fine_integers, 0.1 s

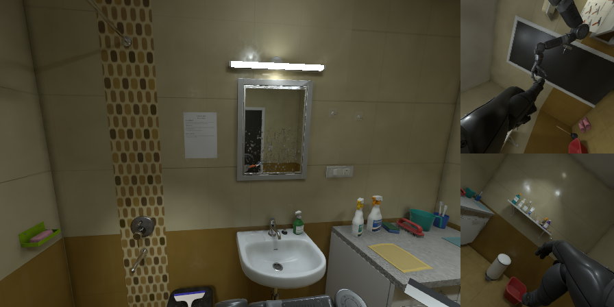R 514 -261 1110, 57 5 -82, 82 7 57, 80, tips 15 -1 124, 24 94 126, 7 94 126, -10 40 66, -21 39 60. L 427 160 1040, 49 -56 -67, 7 79 -62, 0, tips 69 -93 79, 22 -47 75, 5 -40 69, -12 -40 70, -29 -50 79. Base. Head 80 8. Camera 5 93 1547, 17 98 -14, 99 -17 0
51375,-26077,110958,18027,19631,6109,7988,1490,-59,12428,2390,9419,12566,678,9439,12562,-988,3989,6605,-2148,3881,5961,42708,16008,104041,-1387,24833,-8821,0,6880,-9343,7940,2194,-4668,7483,488,-4025,6918,-1151,-3974,6955,-2878,-4999,7883,0,0,0,13976,1409

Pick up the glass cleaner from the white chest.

51405,-26156,110927,18048,19644,6110,7990,1495,-50,12430,2388,9436,12564,675,9456,12563,-993,3986,6597,-2103,3930,5928,42734,15950,104080,-1356,24829,-8751,0,6454,-9588,7957,2195,-4598,7103,516,-4183,6471,-1162,-4057,6647,-2879,-4981,7718,1538,-949,544,13968,1410
